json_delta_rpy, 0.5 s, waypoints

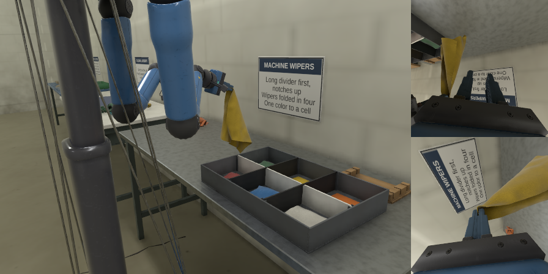R 512 151 341, 91 26 -33, -35 5 -93, 2. L 448 326 285, 73 -32 -60, 50 85 16, 30. Base. Camera -247 -909 512, 49 82 -29, 85 -52 -5

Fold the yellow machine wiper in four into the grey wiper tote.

{"right": {"position": {"x": 4.5, "y": 6.9, "z": 15.4}, "rotation": {"roll": -19.6, "pitch": -0.8, "yaw": 4.5}, "grip": 0.00}, "left": {"position": {"x": -2.6, "y": 7.7, "z": -30.5}, "rotation": {"roll": -5.3, "pitch": -1.3, "yaw": -4.3}}}
